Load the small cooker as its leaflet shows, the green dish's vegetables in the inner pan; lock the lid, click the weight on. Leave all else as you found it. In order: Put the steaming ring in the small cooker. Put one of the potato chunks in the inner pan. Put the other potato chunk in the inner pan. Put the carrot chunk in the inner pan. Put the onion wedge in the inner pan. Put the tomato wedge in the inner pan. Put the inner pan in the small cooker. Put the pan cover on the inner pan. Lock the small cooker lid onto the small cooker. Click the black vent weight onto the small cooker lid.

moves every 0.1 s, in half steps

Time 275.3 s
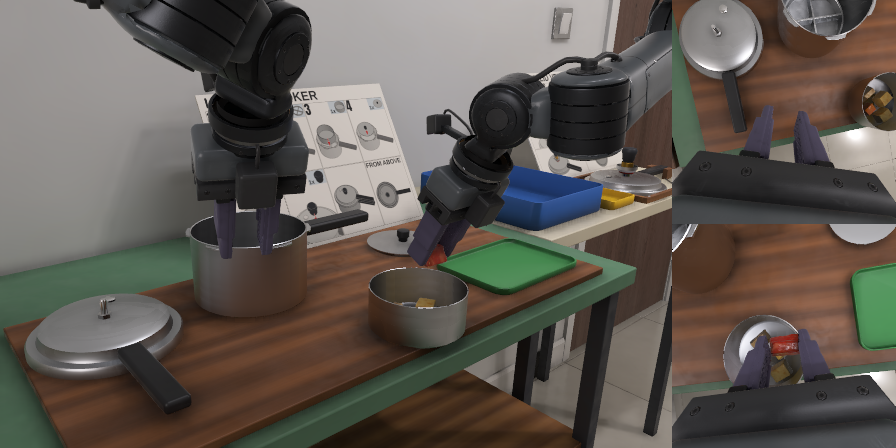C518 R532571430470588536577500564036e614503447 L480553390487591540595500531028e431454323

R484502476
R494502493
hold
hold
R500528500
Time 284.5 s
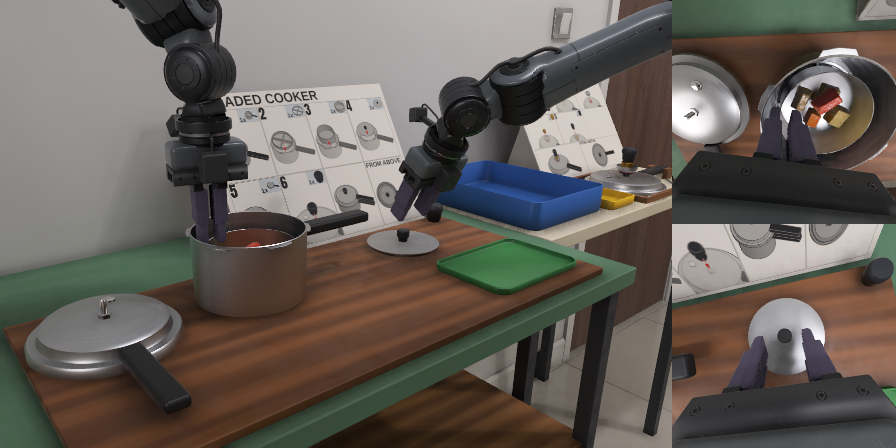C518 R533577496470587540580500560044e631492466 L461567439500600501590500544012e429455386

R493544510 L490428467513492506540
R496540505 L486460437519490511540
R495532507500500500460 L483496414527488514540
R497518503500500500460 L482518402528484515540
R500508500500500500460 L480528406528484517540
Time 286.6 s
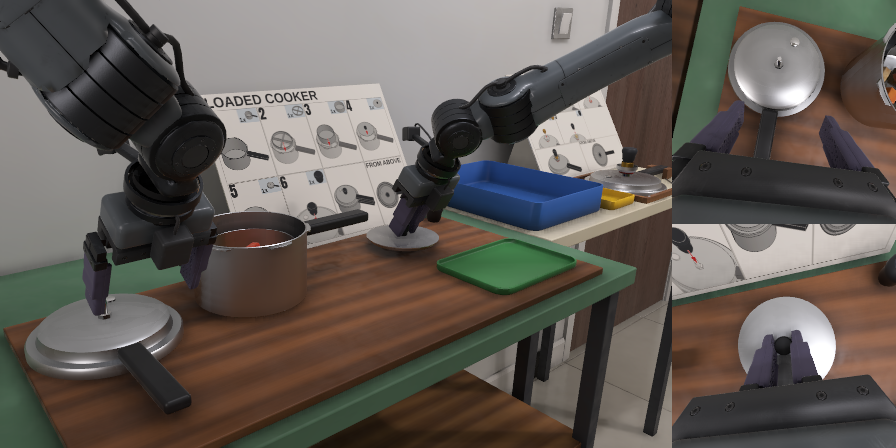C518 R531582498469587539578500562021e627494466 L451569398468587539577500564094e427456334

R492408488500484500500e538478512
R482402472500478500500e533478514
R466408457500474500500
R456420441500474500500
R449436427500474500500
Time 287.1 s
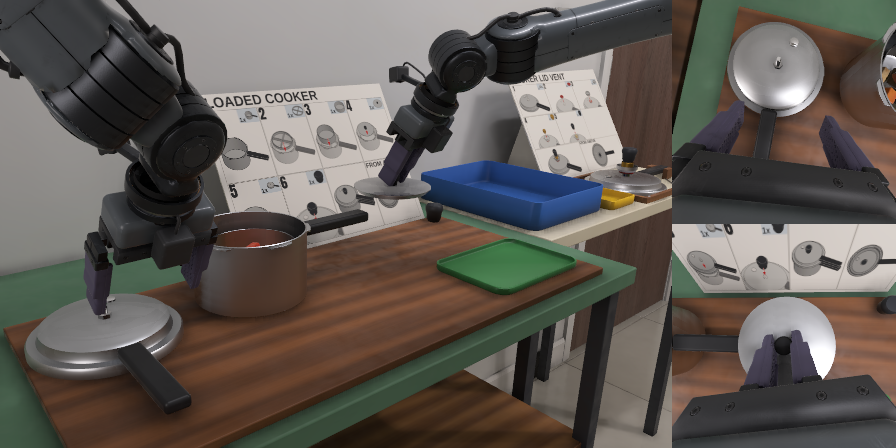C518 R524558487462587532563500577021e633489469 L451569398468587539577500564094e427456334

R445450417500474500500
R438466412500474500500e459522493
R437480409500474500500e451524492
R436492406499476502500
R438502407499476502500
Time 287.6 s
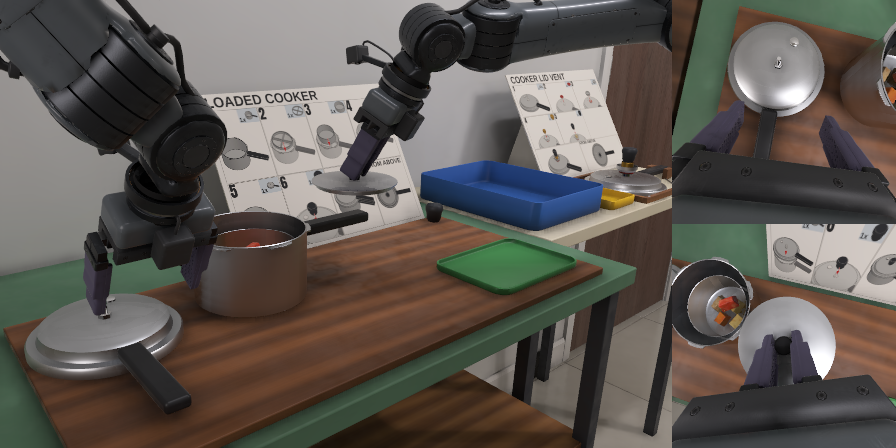C518 R507551462455587522543500590021e622495469 L451569398468587539577500564094e427456334

R438510407500474500500
R439516410500474500500
R449520423498478499500e444518482
R462518442498484499500e459514478
R481512468e479508489
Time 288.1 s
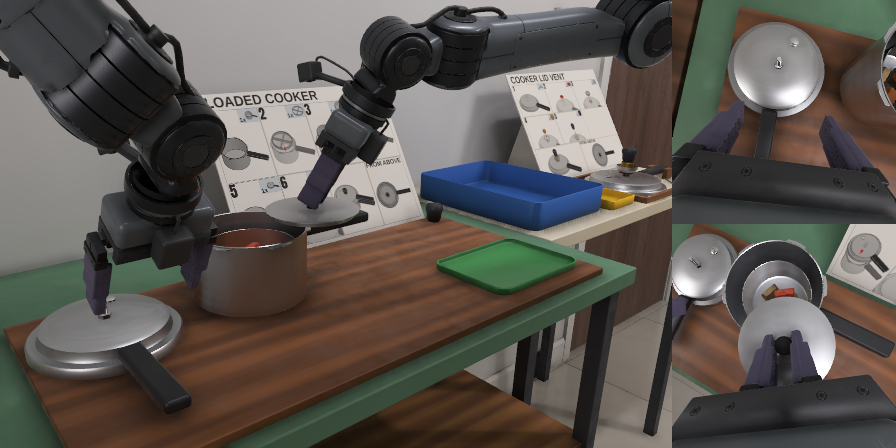C518 R494556441452587512524500597021e605499466 L451569398468587539577500564094e427456334

R495504491499498502500e495502498
hold
hold
R471498507
R441500516
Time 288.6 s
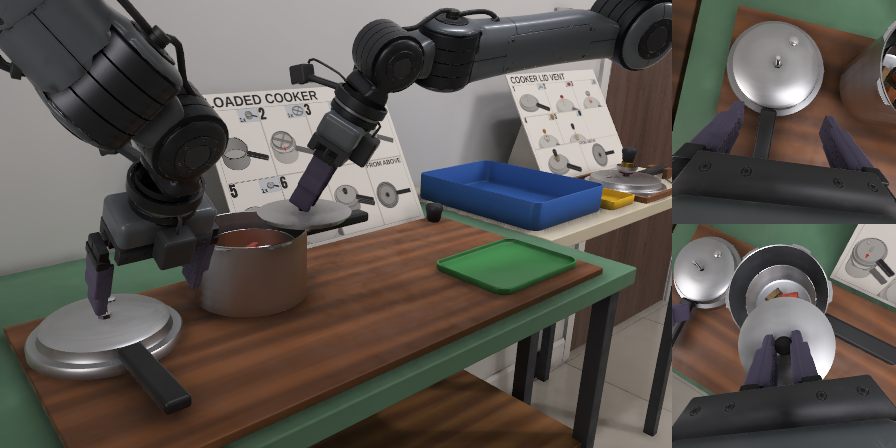C518 R489556442452587512524500597021e603500465 L452569398468587539577500564094e427456334

R424500519
R427502518 L500500500
R443510514e449504482
R462520512e464500488
R480538506e476498496
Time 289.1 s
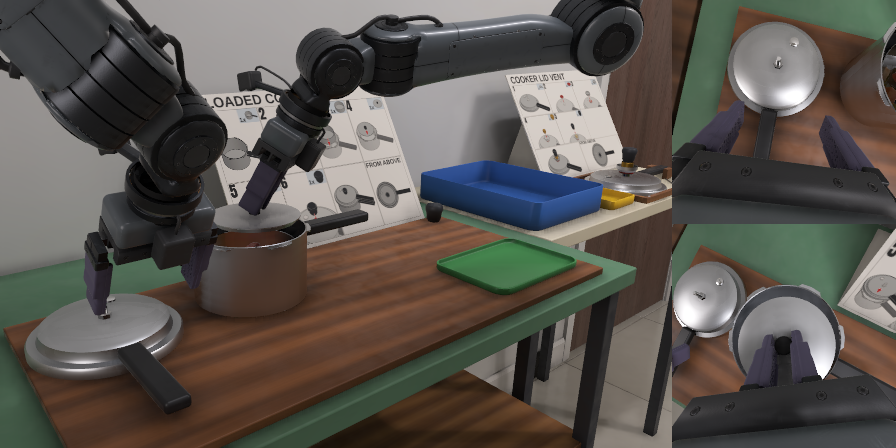C518 R474560446452587512524500597021e588501460 L451569398468587539577500564094e427456334

R489550504e483498499
R496544500e487500499
R500532500502500501516e494500499
R501518503
hold
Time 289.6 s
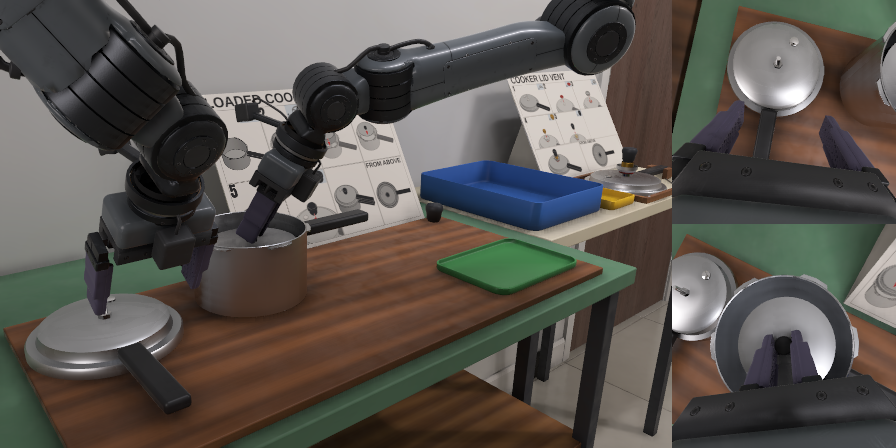C518 R473569446451586512524500597022e585501460 L451569398468587539577500564094e427456334

R500500500
hold
hold
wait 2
R502468501500498500500 L500512496491500492460
R505438504499496502516 L499524488480500485460
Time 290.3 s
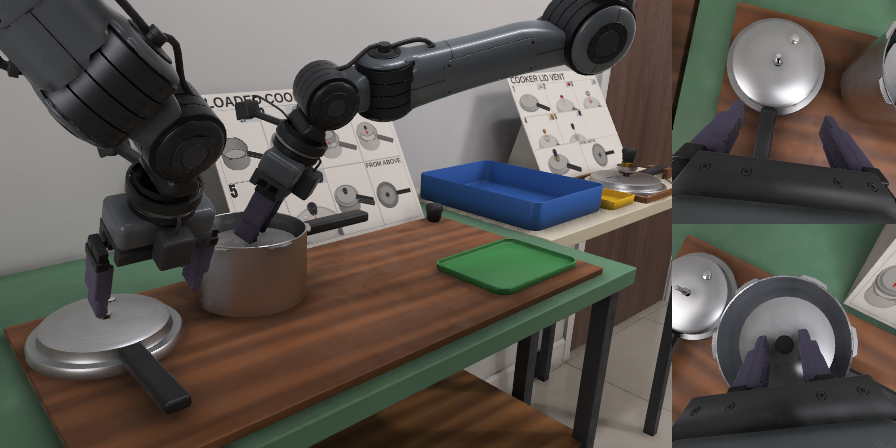C518 R473566446451586512524500597037e586501460 L452570398471588536577500564094e427455334

R515436515501486507500 L496528485476502481460
R528450525503474514500 L498532479473502477500
R541470536503470519500e573488537 L498536479469500476500
R548484541500468520500e577482538 L497536481469500476466
R550492540500468520500 L498540484471500476500
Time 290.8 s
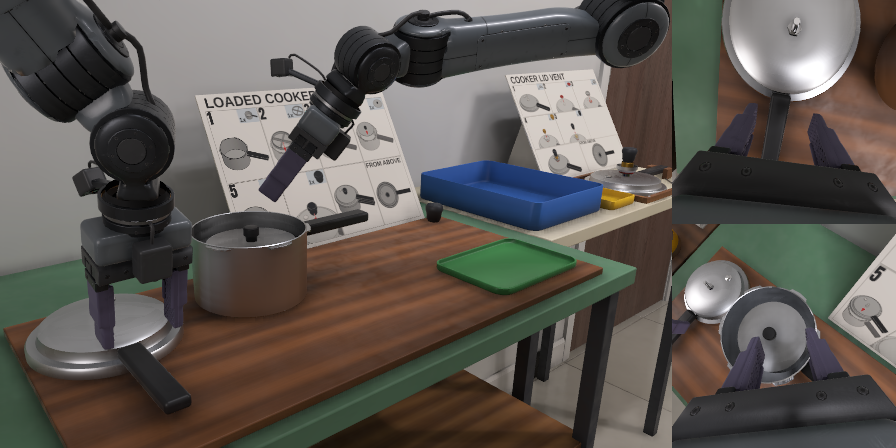C518 R481554454439579501502500600053e602498469 L451579393490599513578499563057e425455340

R549496539498468519500 L499544487474500480500
R550498540496468518500 L501546494483500488500
R550498541496470518500 L501542498493500497460
R550500540496470520500 L502528496498500499460
R553502539494468519500 L501512498500500500462
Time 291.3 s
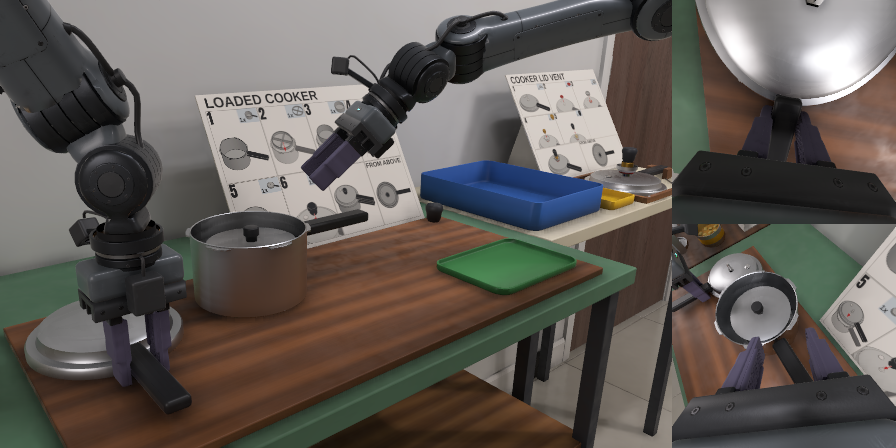C518 R494553464429568482475500597053e619489480 L451590391500600500578500563031e427462349

R553500539492468518500
R553498539492468518500
R553496539491468516500
R552496536491470516500
R545496531492474514500
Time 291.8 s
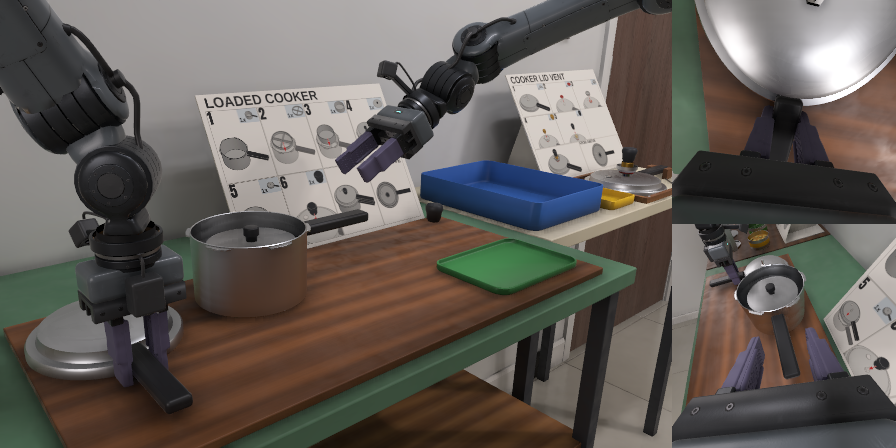C518 R508553475428554456447500585053e623480489 L451590391500600500578500563028e427462349

R536496522492480509500
R518496514496488505500
R505500504499496502500
hold
hold
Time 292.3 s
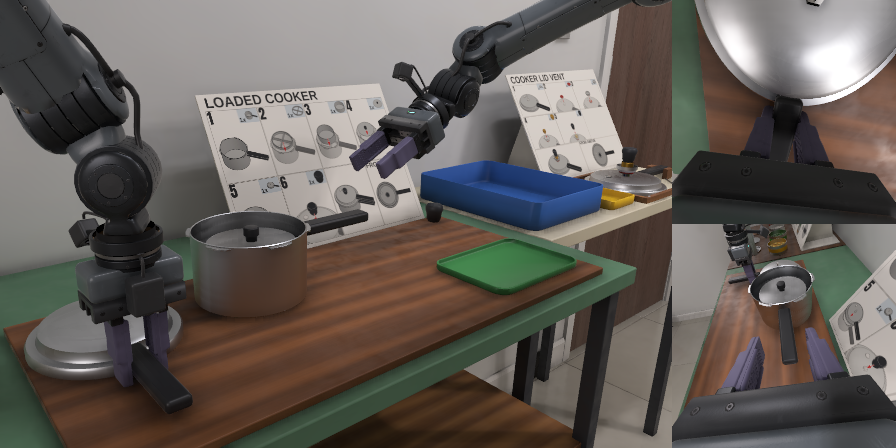C518 R515553479431547445437499578053e621477492 L451590391500600500578500563028e427462349

R497530497 L499476502500494500500
R494562493e465518495 L501450503500486500500
R485576485e452516499 L498444505502476501500
R480572487e445516500 L500452509502468501500
R482560486e451514498 L505458513500466500500
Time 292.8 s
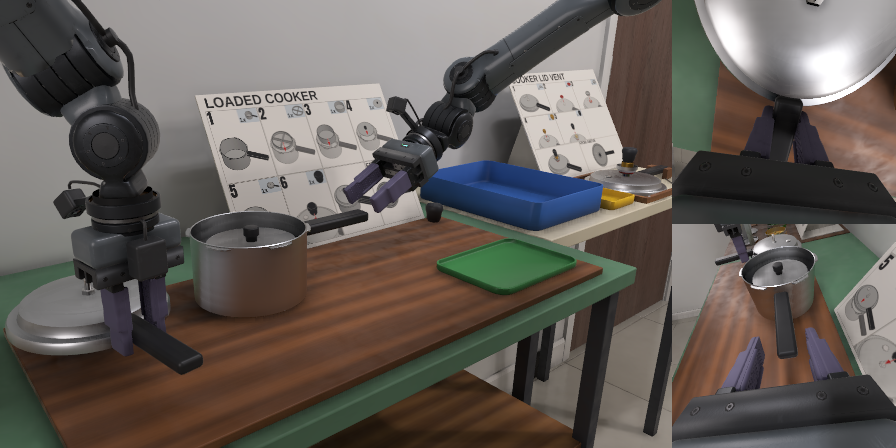C518 R512567476431547445437500578053e611481492 L451580392501600500565500576028e425457345

R484542486500502500460e464510497 L505460518500466500500
R490522493500502500460e478504499 L506464522501464503500
R496508498501500498460e492498503 L507468523501464503500
R499502502501500498460e498498504 L512470527502466501500
R500500500500500500466 L511472529502466501500
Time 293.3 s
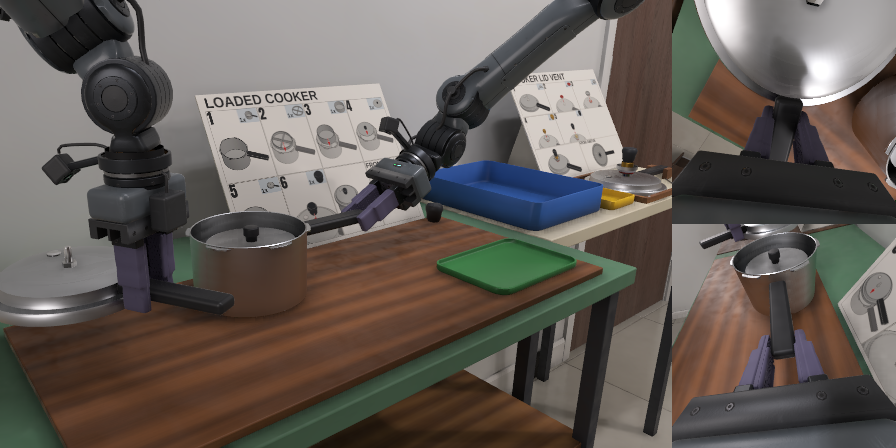C518 R510573475431547445438500578028e606482492 L454571397500600500535500594028e424455345

L512474532500466500500
L512478532500466500500
L513480534499464502500
L513482534499464502500e501506533
L514484537501466503500
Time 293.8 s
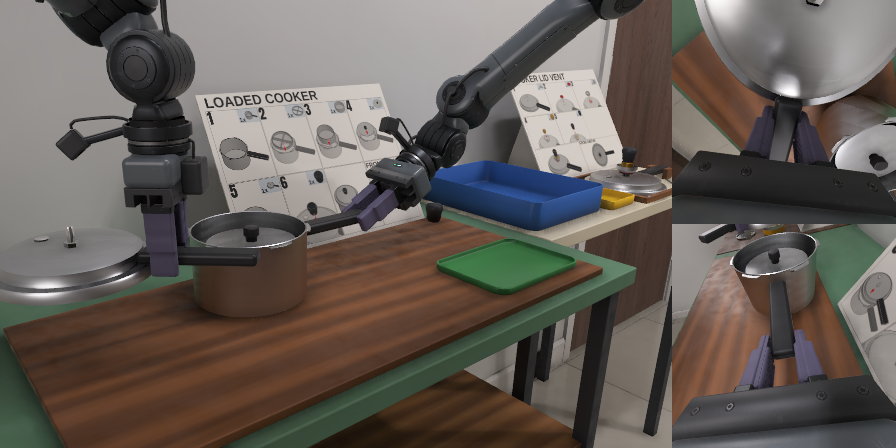C518 R510573475431547445438500578028e606482492 L457565406501600500501500600028e424457351

L513484536501466503500
L515486535500466500500
L515488535500466500500
L514488537499464502500
L514490537499464502500
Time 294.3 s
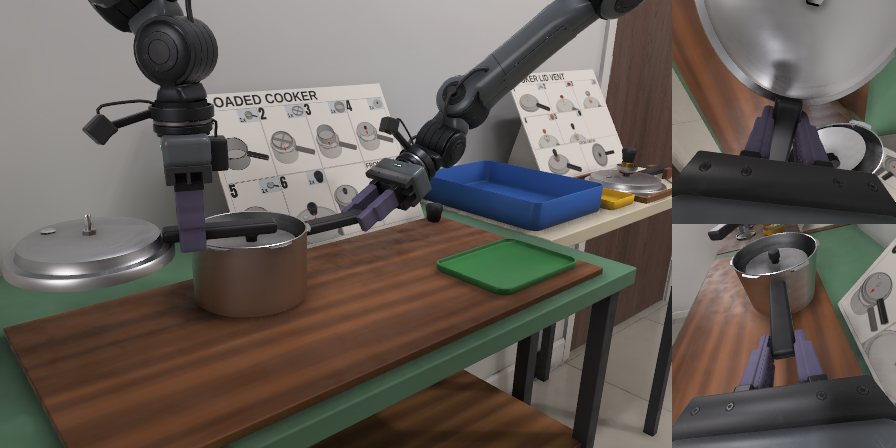C518 R510573475431547445438500578028e606482492 L461562416501600500467500594028e426460359

L514490537499466502500
L515490535499466502500
L514492537501466503500
L514492537499466502500
L514492537499466502500
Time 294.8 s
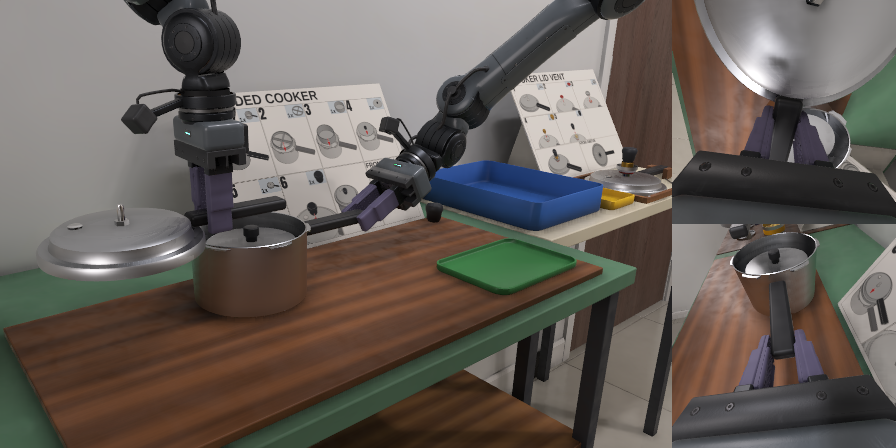C518 R510573475431547445438500578028e606482492 L465560427500600500437500578028e429464368

L516492538499466502500
L515494535499466502500
L514492537499466502500e512504538
L514492537499464502500e509494543
L514492537499466502500e508488547
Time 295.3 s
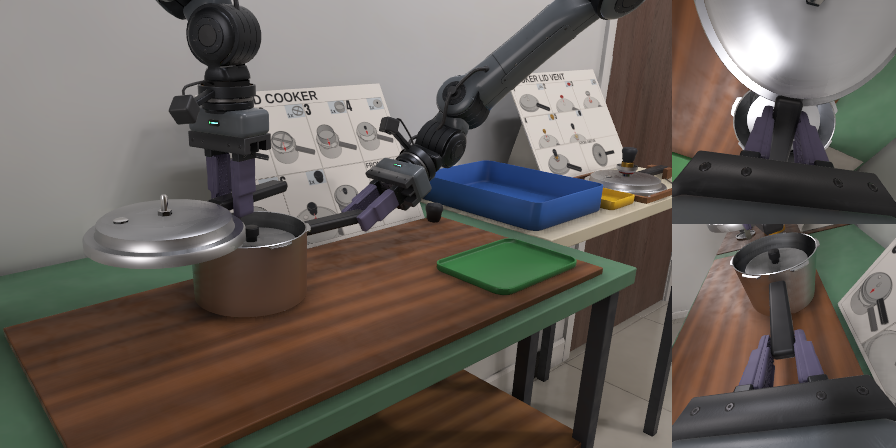C518 R510573475431547445438500578028e606482492 L470558437499600500414499552028e432466378

L513494530498472499500e504484541
L509494524498478499500e503484534
L503496512e502490521
Le500494509
L499498497497500501500
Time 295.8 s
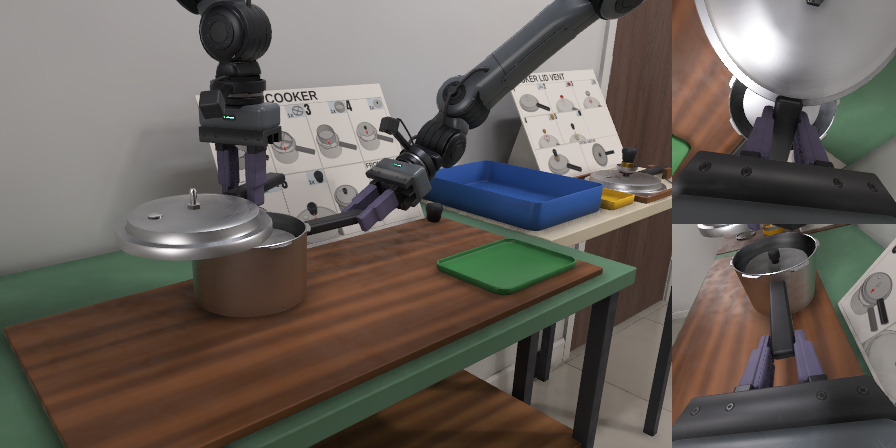C518 R510573475431547445438500578028e606482492 L472557443500600500407500537028e433463385

hold
hold
hold
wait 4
R501500498 L510496526500498500500
L522496555
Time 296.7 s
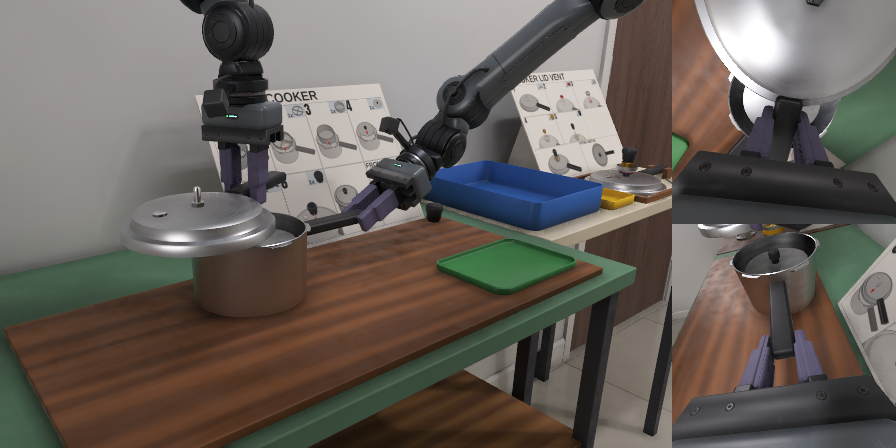C518 R510573474431547445438500578028e606482492 L473557446500600500407500536028e434463387

L532490577500500500500
L535490585
L535496585502500501500
L532504577
L522516554
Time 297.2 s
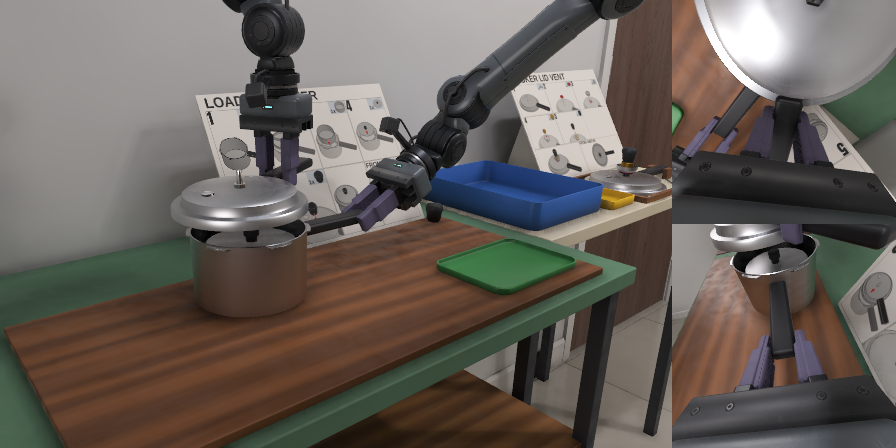C518 R510573474431547445438500578028e606482492 L482557468500600502407500536028e447464406

L512526532500500500500
L503532512
L500530504
L500526500
L501520498
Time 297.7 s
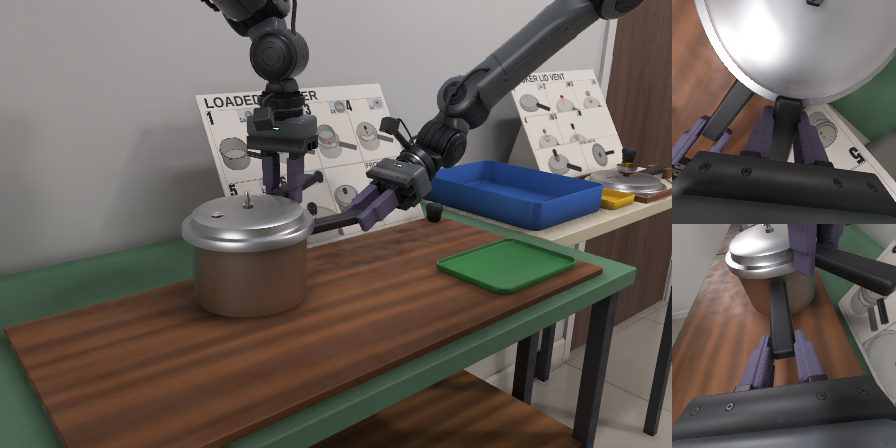C518 R510573474431547445438500578028e606482492 L483566471501600502407500536028e453467409

L501516498
L498512499
L500506500500500500500
hold
hold
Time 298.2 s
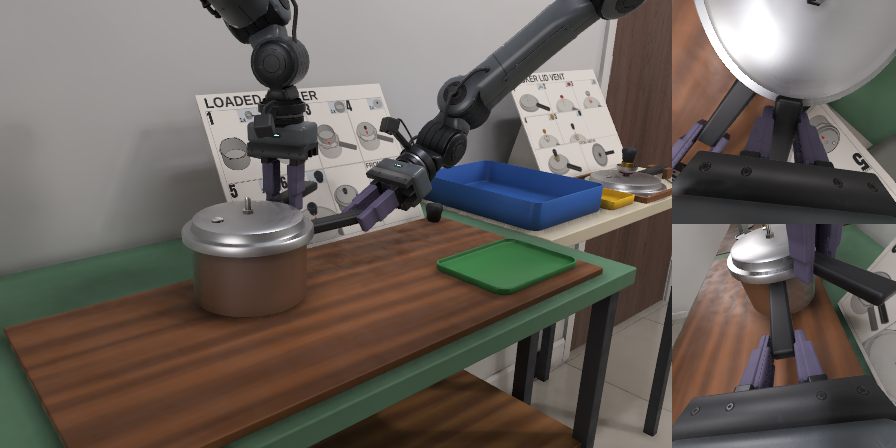C518 R510573474431547445438500579028e606482491 L483567471500600501407500537028e454468410

L508502497502510501500
L518502493502522501500e495496498
L523500488503528499500e492494499
L523500486503530499500e493496497
L525500483501532498500e493496497
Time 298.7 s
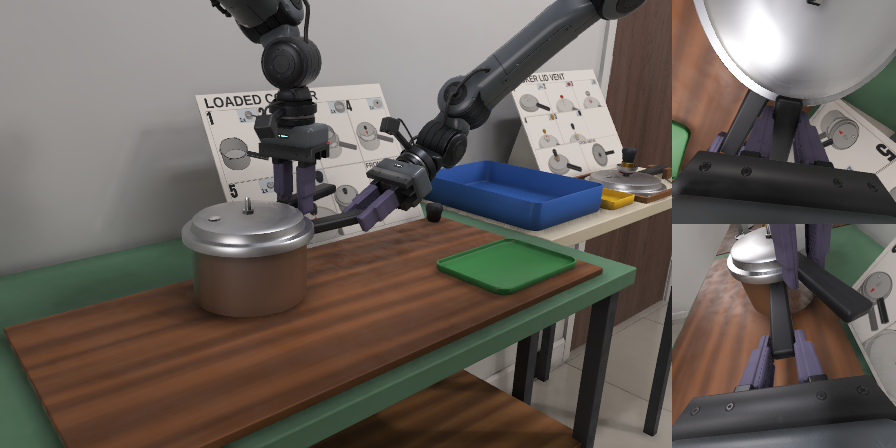C518 R510573474431547445438500579028e607482491 L488567469501600501416500554028e454467410

L525498483501532498500
L522498484501530498500
L518498484501526498500
L515498485501524498500
L515498485501522498500
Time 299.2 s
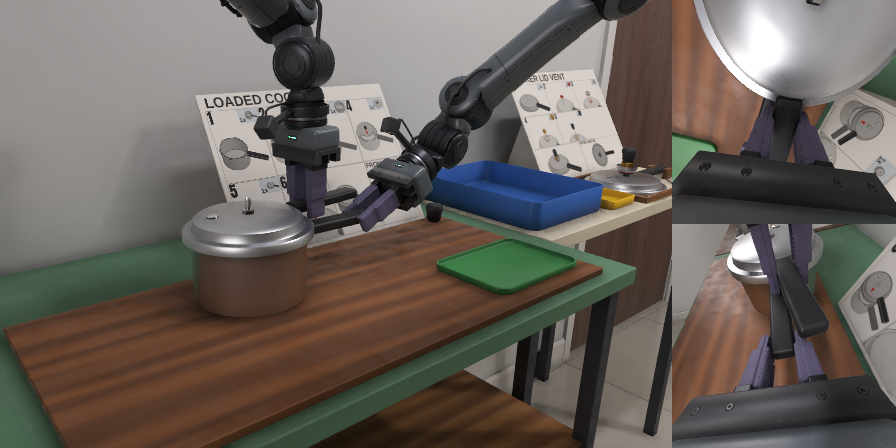C518 R510573474430547446439500579028e607483491 L492567465501600501429500570028e453466410

L514498484501520498500
L514498484501522498500
L514498484501522498500
L514498484501522498500
L512498483501522498500
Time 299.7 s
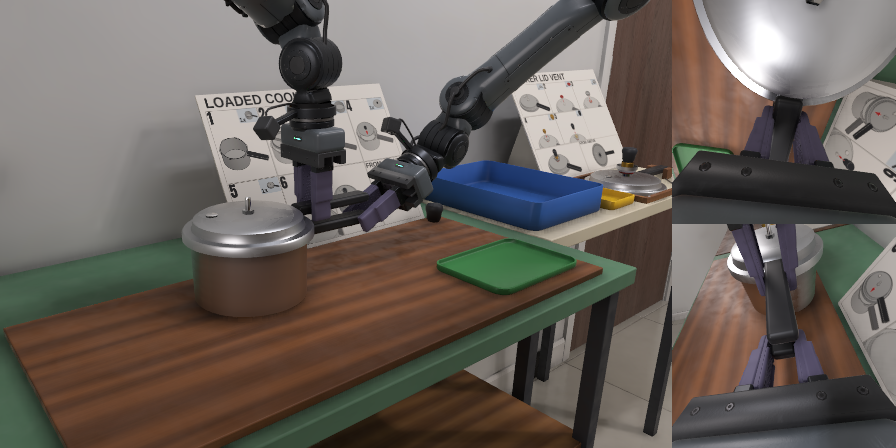C518 R510573474430547446439500579028e607483491 L494567463501600501438500578028e453466410

L512498483501520498500
L510498487501516498500
hold
L509498489
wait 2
L506498492498508499500
L504498495497504501500
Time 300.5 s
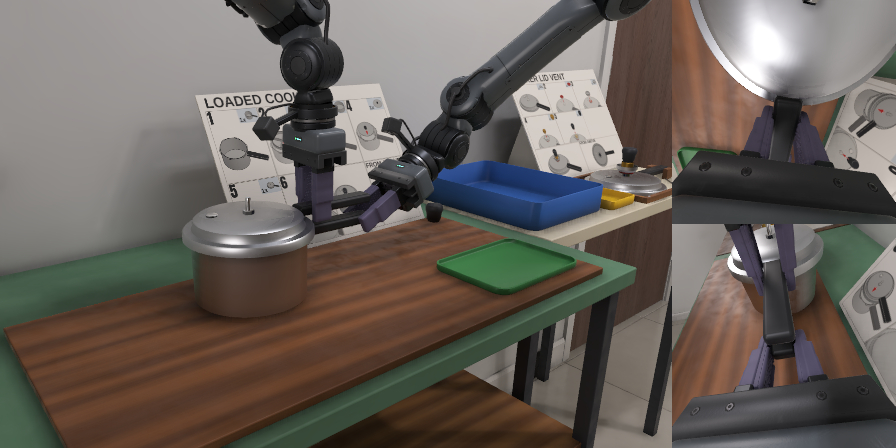C518 R510573474430547446439500579028e608483491 L495568462501600501441499581028e452466410

L501498498497500503500
R496500505502498501524 L500498500497500501524
L500498500497500501500
hold
hold
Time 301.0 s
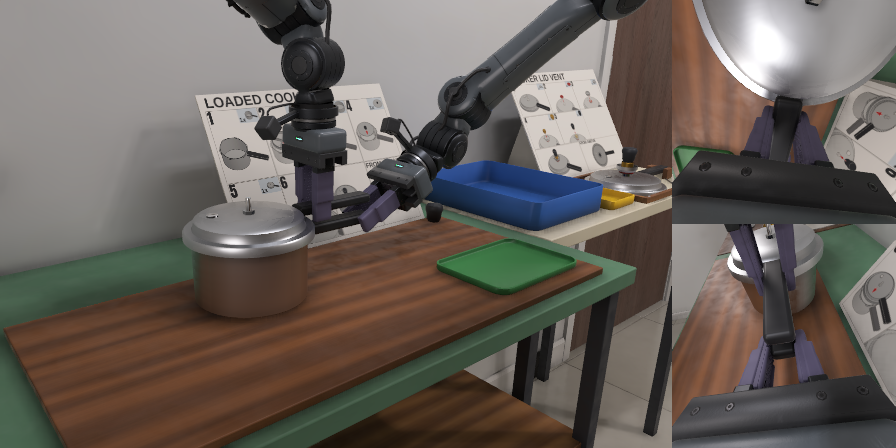C518 R510573474431547445438500578035e607482492 L495567462500600501439499579028e453466410

hold
hold
hold
hold
R504498502 L500496500
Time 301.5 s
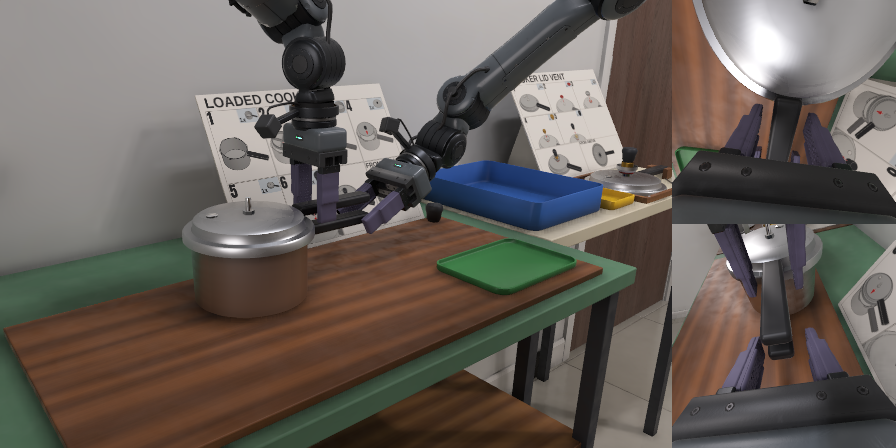C518 R510573474431547445438499578052e606482492 L495567462500600500440500580052e453466410

R523486517499502497500e520480515 L500470500
R542474534500504496506e540466524 L497444497500502500540
R547474547500512489500e555466520 L482434477498512504540e464460497
R542482543499520482500 L467438451494522508540e454438500
R536490538499526478500 L453456429493526510540e451424498
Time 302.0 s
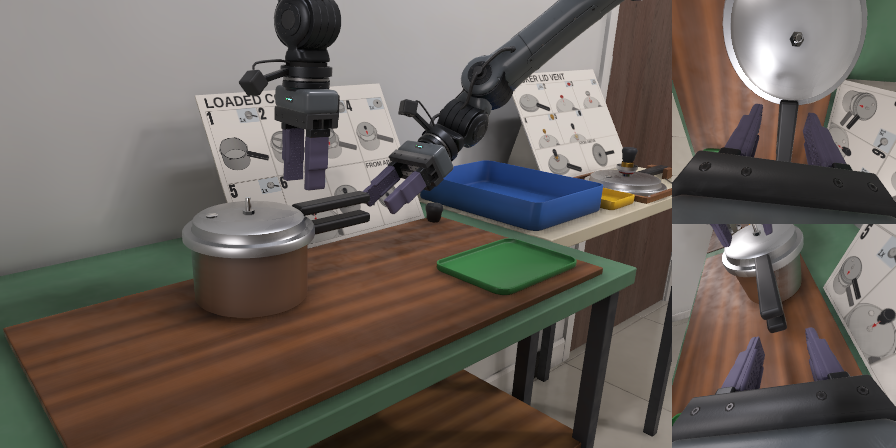C518 R520568484430554453447506585058e617475496 L490552455495600499449499586054e446457410

R531496540499528478500 L444476419493528512540e453424493
R527502538501528478500 L439486410493530512532e457444479
R527502538501528478500 L441490411493530512500e459468464
R527504538500530480500 L440494413494530513500e460480456
R529504539500530480500 L441496415494530513500e463480455
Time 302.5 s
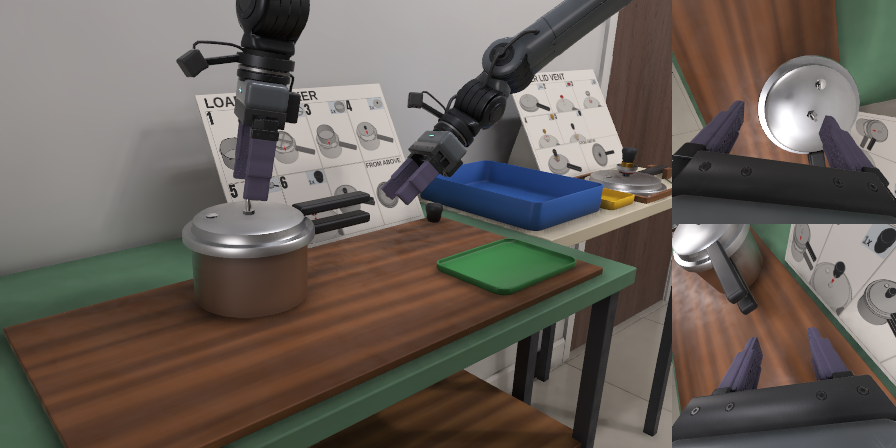C518 R528569495433569472475514596058e628471495 L474549431483598496476499597094e433443402

R529506539501532483500 L439494414496530514500
R527506543501532483500 L441494415498530514500
R527506538500532485500 L444496414498528514500e463494431
R528504541502532486500 L440494417499528513500
R528506541504532486500 L442494418499530513500
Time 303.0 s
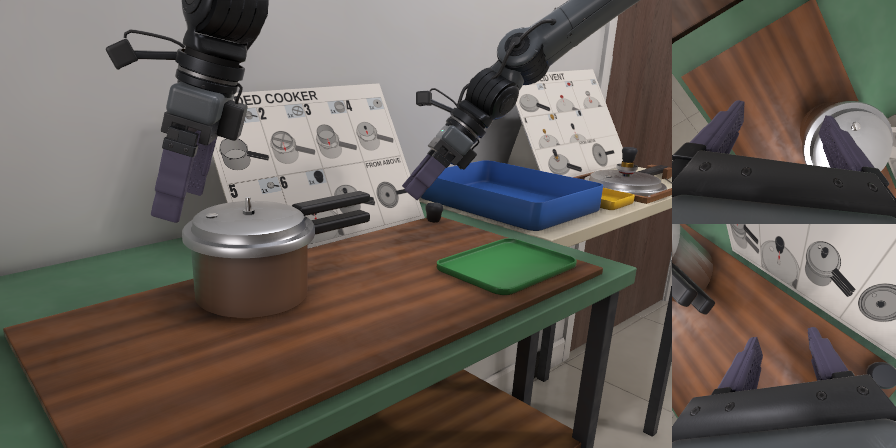C518 R536570506439579493508514599058e634468494 L458547407470595502504500600094e423439384

R526506540503534488500 L443492420501528513500e469498382
R528506541503534488500 L454494432501524512500e477510363
R529506539503534488500 L464494447500518509500e488508373
R528504541504534491500 L479496473500510504500
R527504543505534493500
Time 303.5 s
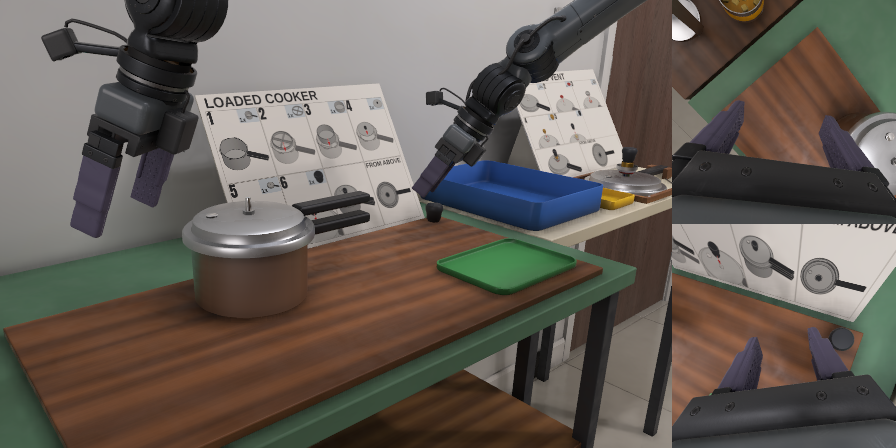C518 R543571517448584514540509591058e638467493 L448546393464593507521500598094e418440354

R531504544505536493500 L499500502
R530504541505536493500
R529502539507534494500
R528502536509534495500
R525502533506530496500
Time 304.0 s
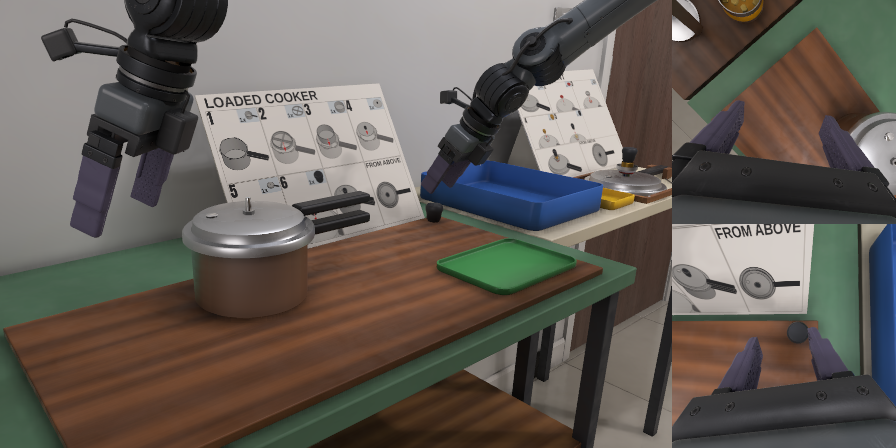C518 R551572528461585535568502573058e640467491 L448546393464593508521500598094e418439354

R517502525505522498500
R511500516503512499500
hold
hold
hold
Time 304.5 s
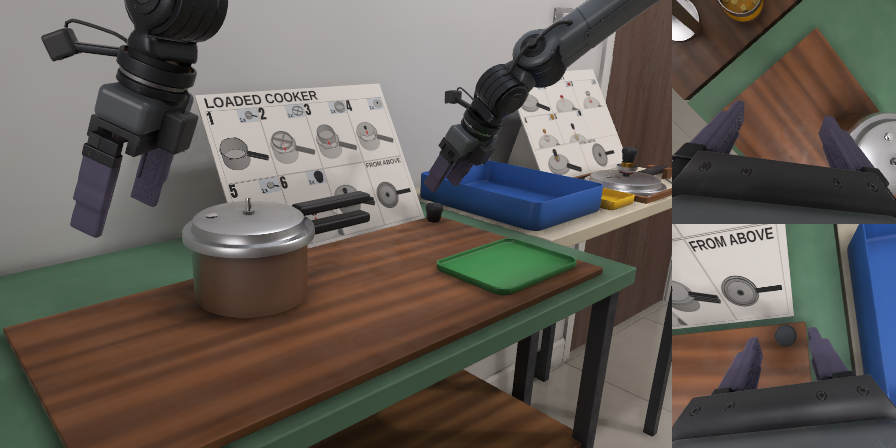C518 R553572531464585539574500568058e640468490 L448546393464593508521500598094e418439354

R494522504
R492542509
R488548508
R492544509
R494540508
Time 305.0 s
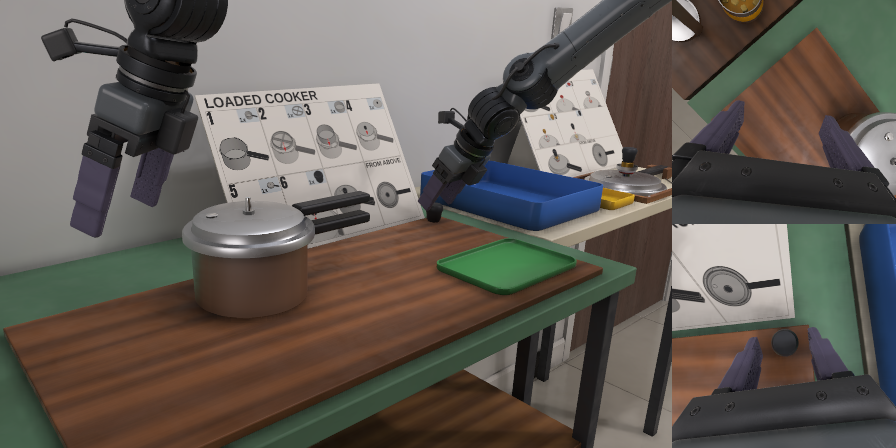C518 R551583534464585539574500568058e634474489 L448546393464593507521500598094e418439354

R495532507500500500460
R497518503500500500460
R497506501502500501460
R499502502
R500500500500500500460
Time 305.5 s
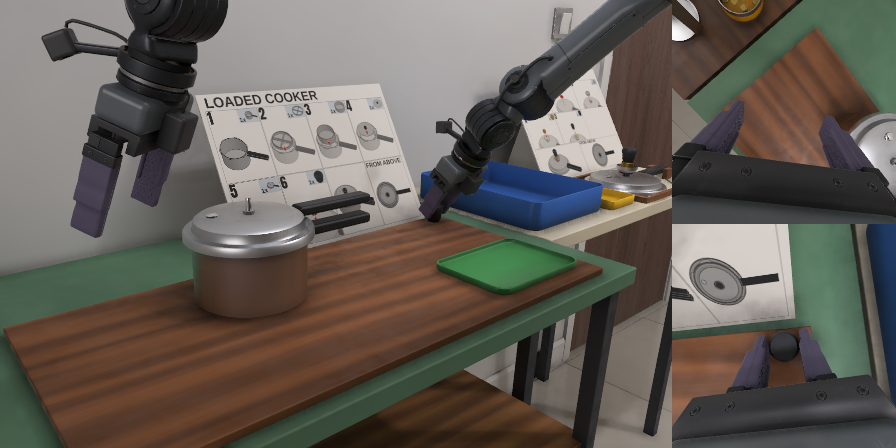C518 R550587534464585539574500568035e630477488 L448546393464593507521500598094e418439354

R500500500500500500462
hold
hold
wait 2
R499466497500498500500
R494434493500496500500
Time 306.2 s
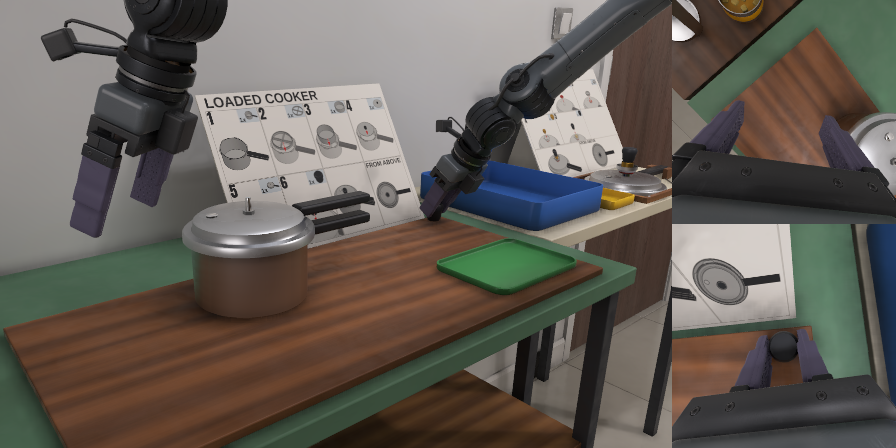C518 R550584534463585539573500568034e632476489 L448546393464593507521500598094e418439354

R481416483500492500500
R466416463498488499500
R451426448500486500500
R440440437500486500500
R434454427500486500500
